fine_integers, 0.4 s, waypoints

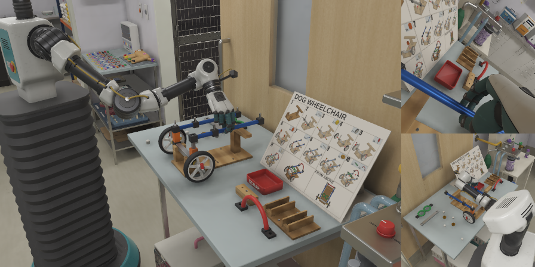R 409 -647 165, 2 -3 -100, -28 -96 3, 11, tips 14 34 124, 24 59 125, 6 60 125, -10 43 56, -22 42 51. Base. Camera -462 -1568 734, 57 70 -42, 76 -65 -5
40899,-64718,16491,30823,-4343,344,1072,1423,3390,12397,2385,5927,12531,585,5995,12504,-1036,4307,5594,-2218,4165,5062,0,0,0

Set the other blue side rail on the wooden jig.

40606,-64668,16412,30787,-4455,379,0,1727,4889,11898,2209,5148,12271,552,5252,12187,-1048,4332,5586,-2170,4172,5094,3,-11,-1
